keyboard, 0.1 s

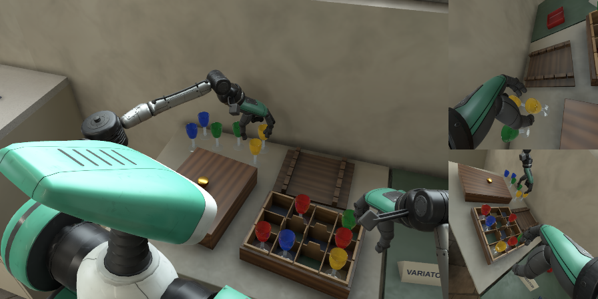R 269 636 459, 0 100 0, -19 0 98, 53, tips 15 13 124, 24 80 125, 7 81 125, -10 41 66, -21 39 59. L 70 751 913, 0 100 0, -97 0 -23, 53, tips 15 -13 124, 24 -81 126, 6 -81 126, -10 -40 66, -22 -39 60. Base. Camera 880, -2 66 75, 100 4 0

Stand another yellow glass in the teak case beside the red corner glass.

R> x1 L> f1
